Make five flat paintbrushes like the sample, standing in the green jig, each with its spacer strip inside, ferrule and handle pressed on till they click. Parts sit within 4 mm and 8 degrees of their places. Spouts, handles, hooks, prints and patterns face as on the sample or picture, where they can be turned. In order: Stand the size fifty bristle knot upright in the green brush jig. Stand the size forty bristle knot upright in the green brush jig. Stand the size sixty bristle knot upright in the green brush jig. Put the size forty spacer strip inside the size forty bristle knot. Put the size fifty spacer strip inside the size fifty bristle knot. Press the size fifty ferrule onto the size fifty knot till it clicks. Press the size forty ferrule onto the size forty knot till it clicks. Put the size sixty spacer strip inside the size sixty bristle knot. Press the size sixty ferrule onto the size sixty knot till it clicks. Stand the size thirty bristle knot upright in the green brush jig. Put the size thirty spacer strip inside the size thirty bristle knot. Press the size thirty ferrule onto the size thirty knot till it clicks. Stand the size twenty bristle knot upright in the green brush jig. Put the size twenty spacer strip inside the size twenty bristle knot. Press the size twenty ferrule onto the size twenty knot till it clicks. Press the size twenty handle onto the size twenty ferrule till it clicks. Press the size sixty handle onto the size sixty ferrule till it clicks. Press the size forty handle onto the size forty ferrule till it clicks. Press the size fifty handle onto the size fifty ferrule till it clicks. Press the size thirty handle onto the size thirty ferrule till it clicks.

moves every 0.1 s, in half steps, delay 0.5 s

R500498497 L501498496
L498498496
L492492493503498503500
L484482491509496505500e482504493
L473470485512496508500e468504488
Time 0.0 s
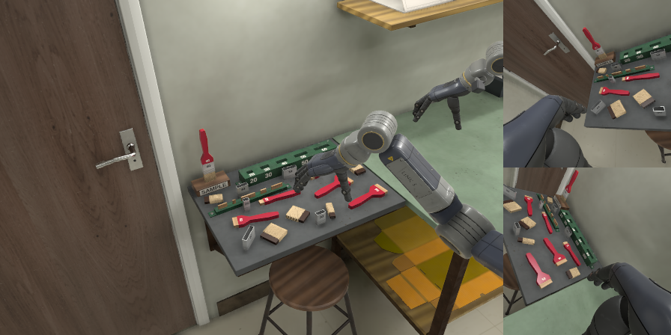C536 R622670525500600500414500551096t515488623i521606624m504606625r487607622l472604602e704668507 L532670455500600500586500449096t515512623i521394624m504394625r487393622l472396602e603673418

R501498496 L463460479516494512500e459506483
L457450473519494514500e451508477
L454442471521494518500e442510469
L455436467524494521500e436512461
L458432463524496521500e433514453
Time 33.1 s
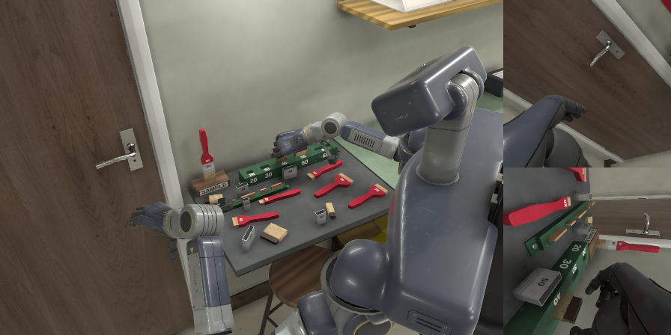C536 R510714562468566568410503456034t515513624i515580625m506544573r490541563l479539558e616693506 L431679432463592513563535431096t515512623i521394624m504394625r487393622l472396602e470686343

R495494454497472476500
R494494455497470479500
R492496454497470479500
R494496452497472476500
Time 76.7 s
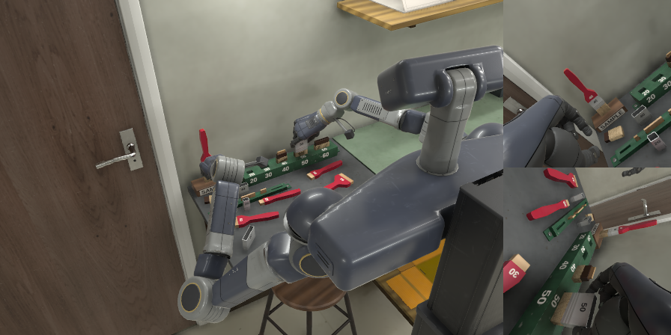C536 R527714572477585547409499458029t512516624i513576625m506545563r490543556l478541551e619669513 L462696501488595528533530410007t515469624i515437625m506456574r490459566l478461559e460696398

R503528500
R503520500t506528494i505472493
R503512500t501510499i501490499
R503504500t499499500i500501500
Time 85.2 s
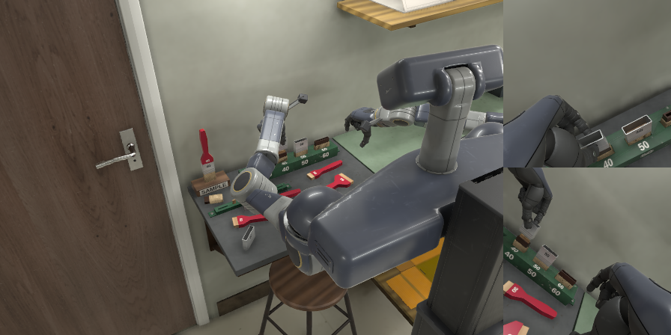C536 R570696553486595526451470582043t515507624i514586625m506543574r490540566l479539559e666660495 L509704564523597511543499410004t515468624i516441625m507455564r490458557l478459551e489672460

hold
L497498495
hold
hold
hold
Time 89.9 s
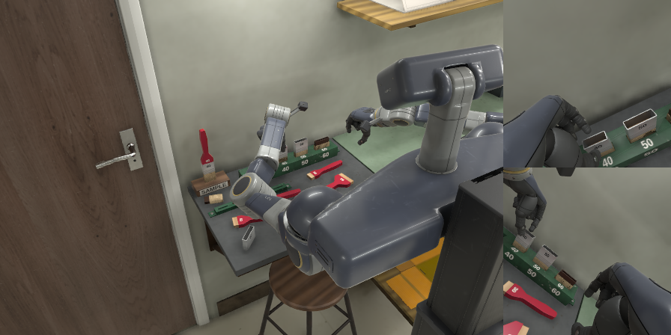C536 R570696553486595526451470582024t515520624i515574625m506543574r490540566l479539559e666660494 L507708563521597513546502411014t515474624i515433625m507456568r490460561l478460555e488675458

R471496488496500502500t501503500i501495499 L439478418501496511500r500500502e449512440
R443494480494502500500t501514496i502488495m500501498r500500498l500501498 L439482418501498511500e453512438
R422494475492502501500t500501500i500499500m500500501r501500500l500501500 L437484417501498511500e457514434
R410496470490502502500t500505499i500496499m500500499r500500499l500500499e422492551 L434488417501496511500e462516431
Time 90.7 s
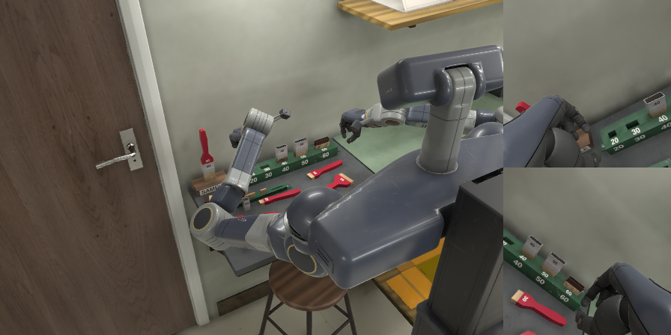C536 R560696550485596523452473583000t516537622i517553622m506544573r490540565l479539558e660660499 L483693532504598518549514414015t515475624i515431625m507457574r490460566l479461559e464679437

R405512469489502504500e404506520 L439496418502498513500e491520416
R405516469490502502500e405508513 L439498418502498513500e498522414
R408518469490502502500e407510504 L439498418502496510500e504522416
R410522470489500504500e412512498 L440500419502496510500e511522414
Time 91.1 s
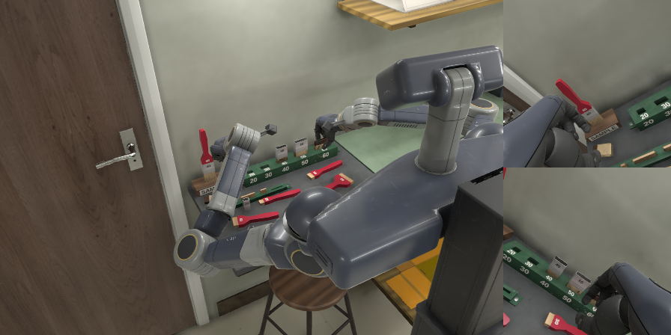C536 R539696543483598514453479586006t515532624i515561625m506543574r490540566l478539559e642659510 L468691514494598520551520416015t515475624i515431625m507457574r490460566l479461559e457683420

R411528471489500504500e414514492 L440502419502496513500e519522416
R413534473489502504500e415516485 L443502422502496513500e525522422
R416540472489502504500e419520481 L449504430502496510500e529522430
R422548475489502504500e426522476 L463504447502498507500
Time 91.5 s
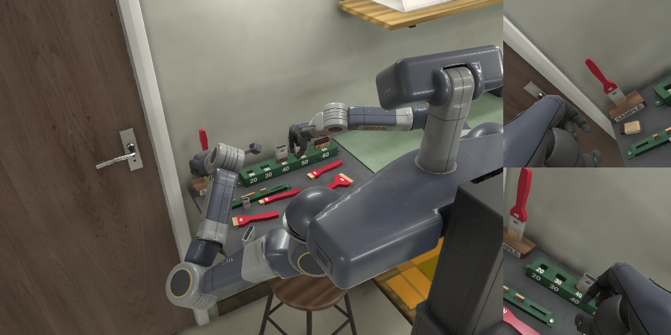C536 R517699536481598506455486588007t515531624i515562625m506543575r490540566l478539559e620660514 L454690496485596522551526418015t515475624i515431625m507457574r490460566l479461559e455688401

R427556477490502505500e431524473 L478502468500500506500
R445558481492502503500 L492500485
R464554487495500503500
R481538494497500503500
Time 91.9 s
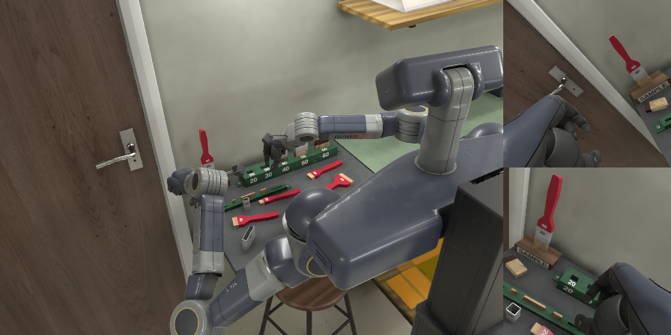C536 R496706529480598497456494589007t515530624i515562625m506543575r490540566l478539559e601662513 L440691479476594523551533420015t515475624i515431625m507457574r490460566l479461559e459693382

R494522498
R501508498
hold
hold
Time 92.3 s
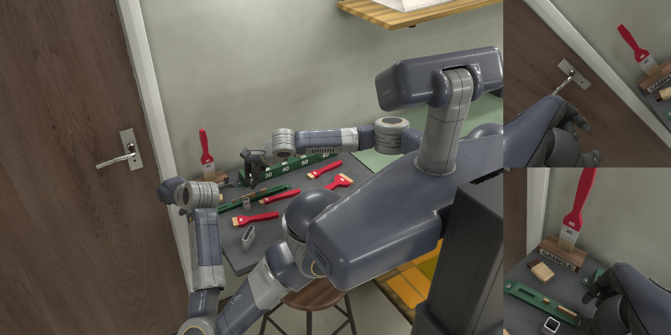C536 R481719524478597490457500590007t515530624i515562625m506543575r490540566l478539559e585668507 L435692472473593524550535420015t515475624i515431625m507457574r490460566l479461559e463696373

hold
hold
R503498500
R504498501 L504498501
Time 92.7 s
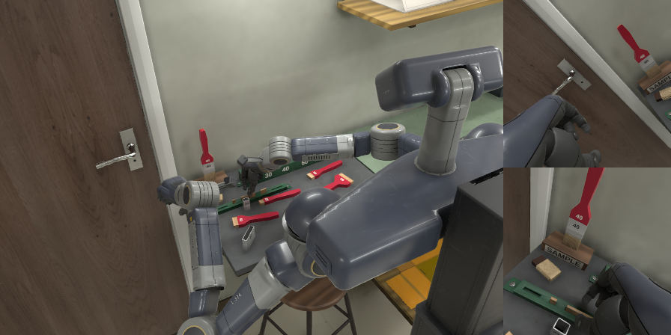C536 R479723524477597489457500590007t515530624i515562625m506543575r490540566l478539559e583671505 L435692472473593524550535420015t515475624i515431625m507457574r490460566l479461559e463695374

hold
L506498500
R504498498
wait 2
R503502500
R503508500
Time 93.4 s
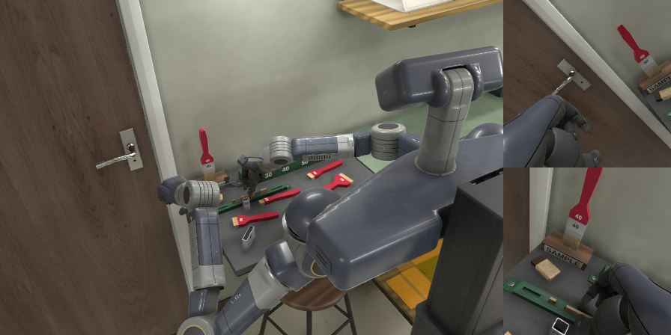C536 R480723524477597489457500590007t515530624i515562625m506543575r490540566l478539559e583671505 L435692473473593524550535420015t515475624i515431625m507457574r490460566l479461559e463695374

R503514500
R503518500t500502500i500497500
R503516500t500504500i500495500
R503512500i500495500
Rt501504500i501494500
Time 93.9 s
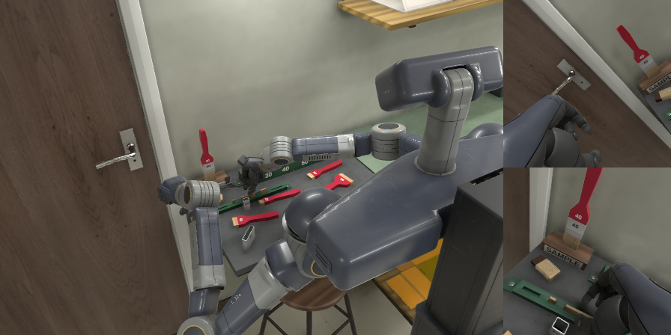C536 R480723524477597489457500590007t515530624i515562625m506543575r490540566l478539559e583671505 L435692473473593524550535420015t515475624i515431625m507457574r490460566l479461559e463695374

Ri501494500
Rt500503501i501494500
Rt500503500
Ri500498499
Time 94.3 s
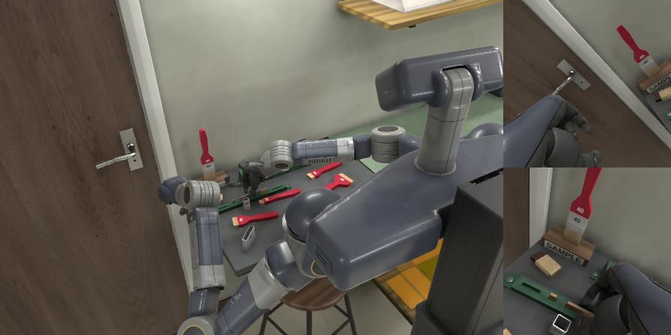C536 R480727524477597489457500590005t515532624i516560626m506543574r490540566l478539559e583673504 L435692473473593524550535420015t515475624i515431625m507457574r490460566l479461559e463695374

Rt500504498i500495498m500500499
Rt501509497i502491497m500500497r500500497l501500498
R504490498t501511496
R504480498t501509497i501494498m500500497r500500497l501500497
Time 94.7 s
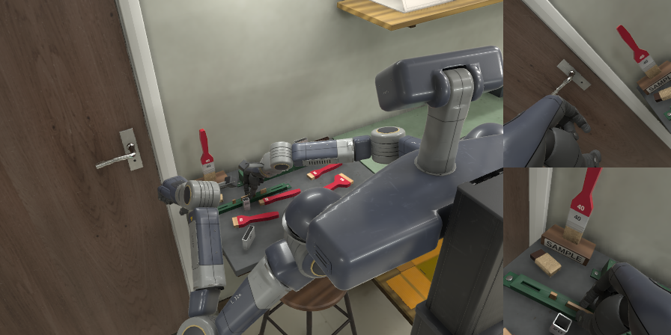C536 R480728524477597489457500590000t515536624i516554626m506543574r490540566l478539559e583673504 L435692473473593524550535420015t515475624i515431625m507457574r490460566l479461559e463695374

R512460505m500500497r500500497e508480509
R519442514t501508498i500495498m500500497r500500497l500500498e518470516
R533430529t501507498m500500497r500500497l500500498e530470520 L503498500
R545428536i500496499m500500497l500500498e539470523
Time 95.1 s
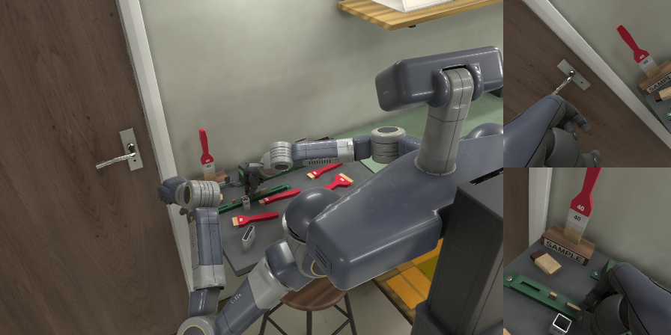C536 R480728524477597489457500590000t515535624i517550625m506543573r490540565l479539559e583673504 L435692473473593524550535420015t515475624i515431625m507457574r490460566l479461559e463695374

R554432544i500497499m500500497r500501498l500501498e546468524
R560436549m500501498
R565446553l500501499
R567454557r500501500
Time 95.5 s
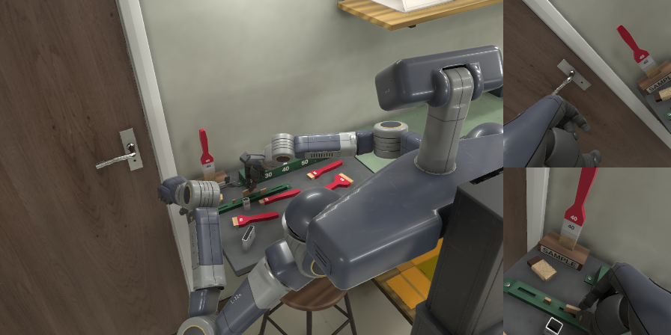C536 R482720526477597489457500590000t515536624i517550625m506543569r490540561l479539556e585669506 L435692473473593524550535420015t515475624i515431625m507457574r490460566l479461559e463695374

R570462560e555490510
R574470561t502507498i501497499e556490509
R576480562e553494506
R574486564e551500502
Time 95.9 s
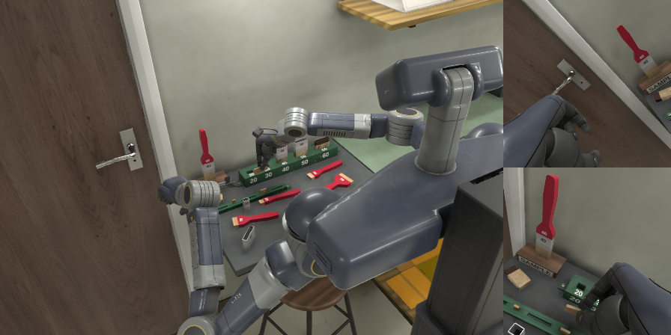C536 R493705536477597489457500590000t515535624i517550625m506544566r490541559l479540553e596663511 L435692473473593524550535420015t515475624i515431625m507457574r490460566l479461559e463695374

R576494565e548504499
R577502564e541508498
R576508562e534512497
R576516562e532512496
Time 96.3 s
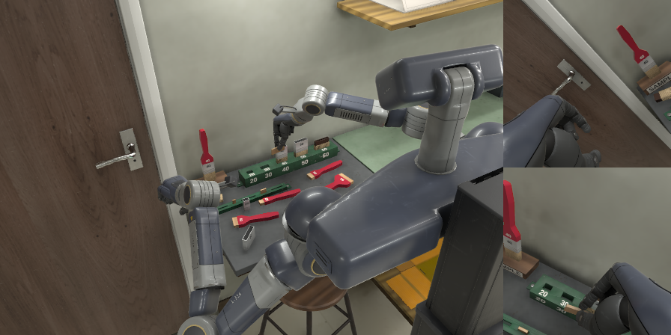C536 R508697549477597489457500590000t515535624i517550625m506544565r490542559l478541553e609660514 L435692473473593524550535420015t515475624i515431625m507457574r490460566l479461559e463695374

R574528561
R570534557
R557540547
R544544535
